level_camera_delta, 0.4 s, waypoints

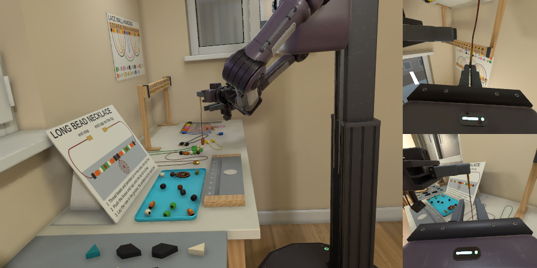R 15 225 1350, -77 4 -64, -64 1 77, 25. L -16 155 1318, -64 0 77, -77 -1 -64, 3. Base. Camera 417, -2 24 97, 100 8 0

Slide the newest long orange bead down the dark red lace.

R470485475496500504475 L499500500500500500497 B500500500
